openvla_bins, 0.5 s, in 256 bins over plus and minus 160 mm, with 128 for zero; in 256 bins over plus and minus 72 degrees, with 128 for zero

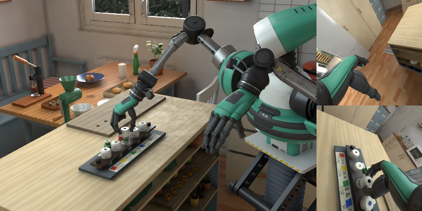R -134 96 1486, 2 92 40, -96 13 -25, 31, tips 15 21 124, 24 67 125, 6 68 126, -10 43 56, -22 42 51. L 171 88 964, 2 93 38, 86 -21 46, 96, tips 15 12 123, 21 -106 124, 4 -106 125, -13 -107 122, -28 -104 102. Base. Camera 747, -2 -93 -38

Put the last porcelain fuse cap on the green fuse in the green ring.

128 143 133 128 128 128 43 128 128 128 128 128 128 128 128 128 128 128 128 128 128 128 128 128 128 128 128 128 255 128 128 128 128 128 128 128 128 128 128 128 128 128 128 128 128 128 128
